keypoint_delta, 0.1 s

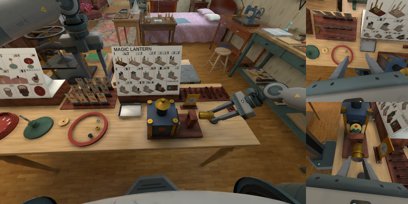R 334 516 339, -63 77 6, 11 1 99, 45. L -258 308 434, 0 100 0, 97 0 25, 68. Base. Camera 620, 0 76 65, 100 0 0

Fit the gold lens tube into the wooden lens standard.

R496525509492487492475485473 L500500500 B500500500
